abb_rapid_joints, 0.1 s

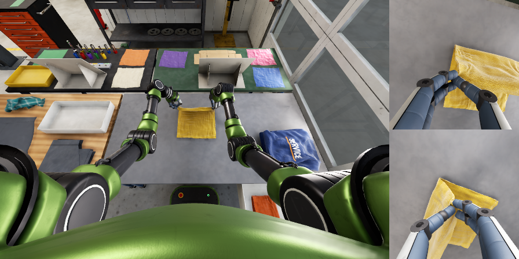R joints -6 29 66 15 -59 157, 700 -136 949, -2 0 -100, -90 -43 2, 0, tips 0 -6 145, 12 6 147, -12 8 146. L joints 0 34 57 45 -81 89, 702 132 949, 14 -7 -99, 8 -99 9, 0, tips 0 6 145, 12 -2 147, -12 0 147. Torso joints 747. Base. Head 0 62. Camera 100 0 1734, 47 0 -88, 0 -100 0
T_ROB_R: MoveAbsJ [-5.6,29.3,66.1,14.8,-59.1,157.0], vmax, fine, tool0;
T_ROB_R: g_MoveTo 0.0;
T_ROB_R: Set_thumb [0.0,-6.3,144.8];
T_ROB_R: Set_index [11.5,5.7,147.3];
T_ROB_R: Set_middle [-11.5,7.8,146.1];
T_ROB_L: MoveAbsJ [-0.2,33.6,57.2,44.7,-81.2,89.2], vmax, fine, tool0;
T_ROB_L: g_MoveTo 0.0;
T_ROB_L: Set_thumb [0.0,6.1,145.2];
T_ROB_L: Set_index [11.5,-1.8,146.6];
T_ROB_L: Set_middle [-11.5,-0.2,146.6];
Set_torso [747.3];
Set_base [0.0,0.0,0.0];
Set_head [0.0,62.0];

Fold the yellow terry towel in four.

T_ROB_R: MoveAbsJ [-6.0,24.4,71.4,13.7,-60.6,159.1], vmax, fine, tool0;
T_ROB_R: g_MoveTo 0.2;
T_ROB_R: Set_thumb [0.0,18.1,130.6];
T_ROB_R: Set_index [11.5,-16.1,135.8];
T_ROB_R: Set_middle [-11.5,-11.0,137.0];
T_ROB_L: MoveAbsJ [-0.5,30.5,60.2,43.4,-84.1,91.8], vmax, fine, tool0;
T_ROB_L: Set_thumb [0.0,-18.5,130.1];
T_ROB_L: Set_index [11.5,18.3,135.2];
T_ROB_L: Set_middle [-11.5,19.8,135.0];
Set_base [0.2,0.0,0.0];
Set_head [0.1,62.0];
